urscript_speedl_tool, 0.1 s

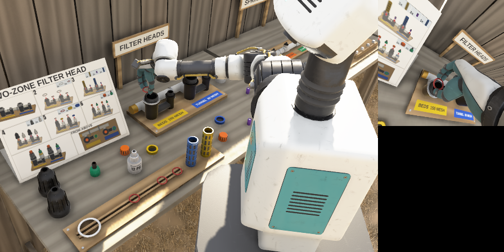R -105 819 1174, 0 100 0, -56 1 83, 30, tips 15 23 124, 23 68 126, 6 69 125, -10 41 63, -21 39 57. Base. Camera 987, 4 65 76, 100 -6 0

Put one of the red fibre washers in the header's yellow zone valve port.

speedl(in_tool([-0.208, 0.034, 0.062, 0.00, 0.00, 0.00]), a=5)
rq_move(214)
set_thumb([0.000, 0.000, 0.000])
set_index([0.000, 0.000, 0.000])
set_middle([0.000, 0.000, 0.000])
set_ring([0.000, 0.000, 0.000])
set_little([0.000, 0.000, 0.000])
set_base([0.000, 0.000, 0.00])
